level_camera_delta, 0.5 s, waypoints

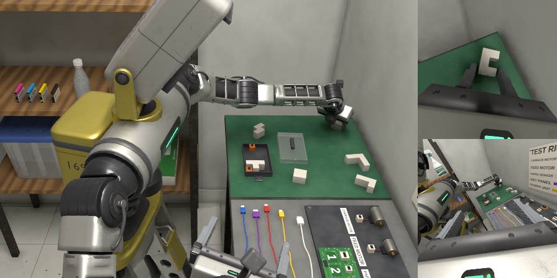R 68 538 456, 30 17 94, 94 12 -32, 110. L 472 878 1284, 35 81 47, 80 0 -60, 47. Base. Camera 880, 1 60 80, 100 -1 0

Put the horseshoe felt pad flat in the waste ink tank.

L500492500500500500481 B500500500
